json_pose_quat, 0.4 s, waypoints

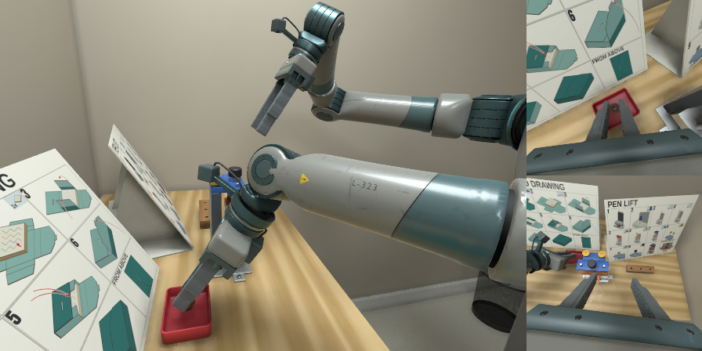R 664 -344 299, 51 -7 -86, -13 -99 0, 80. L 843 -131 46, 51 -21 -84, -38 -92 -1, 22. Base. Camera 836 242 358, -29 -92 -28, -96 29 4
{"right": {"position": [0.664, -0.344, 0.299], "rotation": [0.018, 0.962, -0.062, 0.267], "gripper": 0.080}, "left": {"position": [0.843, -0.131, 0.046], "rotation": [0.054, 0.939, -0.188, 0.282], "gripper": 0.022}, "base": [0.000, 0.000, 0.000]}

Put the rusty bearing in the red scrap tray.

{"right": {"rotation": [0.014, 0.962, -0.059, 0.267]}, "left": {"position": [0.843, -0.132, 0.032], "gripper": 0.000}, "base": [0.000, 0.000, -0.001]}
